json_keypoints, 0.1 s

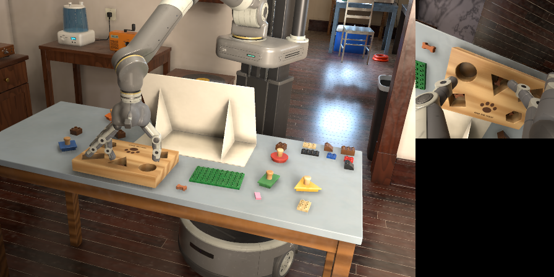R 733 62 79, 0 0 -100, 64 -77 0, 110, tips 0 -72 176, 30 125 157, 0 61 178, -30 125 157. Camera 1524 977 677, -72 -57 -41, -64 77 5
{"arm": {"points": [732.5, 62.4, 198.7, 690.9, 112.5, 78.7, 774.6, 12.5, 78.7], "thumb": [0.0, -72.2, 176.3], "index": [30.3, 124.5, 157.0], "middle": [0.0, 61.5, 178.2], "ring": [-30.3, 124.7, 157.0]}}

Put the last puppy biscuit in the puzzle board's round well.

{"arm": {"points": [725.9, 83.3, 198.5, 684.1, 119.9, 78.5, 768.0, 46.9, 78.6], "thumb": [0.0, -63.2, 176.3], "index": [30.3, 124.6, 157.0], "middle": [0.0, 49.5, 178.2], "ring": [-30.3, 123.8, 157.3]}}
